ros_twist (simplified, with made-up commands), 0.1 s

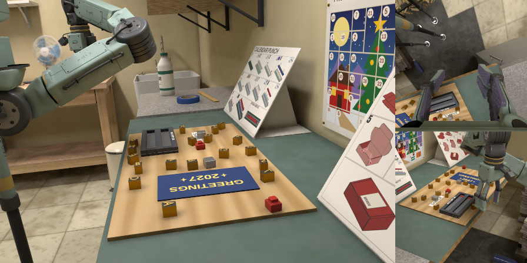R 357 357 1069, 0 1 -100, 37 93 1, 70. Camera 584 -831 1177, 12 95 -28, 99 -14 -7

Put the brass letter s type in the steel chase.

twist: {linear: {x: 0.191, y: -0.206, z: -0.037}, angular: {x: -0.04, y: 0.02, z: -1.16}}
gripper: {position: 0.034}
